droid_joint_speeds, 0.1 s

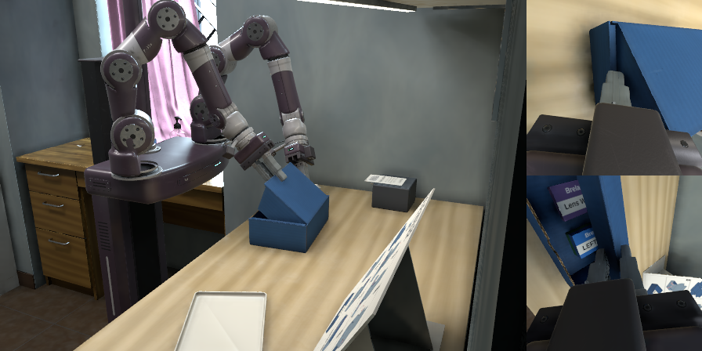R joints -39 -4 38 126 -123 27 63, 392 -34 152, 67 4 -74, 74 5 68, 19. L joints 5 14 33 119 103 31 -108, 415 109 88, 36 -47 -81, -15 -88 44, 0. Torso joints 681. Base. Camera 870 -1135 535, -41 86 -30, 91 42 -2

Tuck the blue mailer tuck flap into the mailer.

[0.00, -0.02, 0.17, -0.05, -0.15, 0.05, 0.17, 0.84, 0.00, 0.01, -0.01, 0.00, -0.01, 0.00, 0.01, 0.99, 0.000, 0.000, 0.000, 0.00]
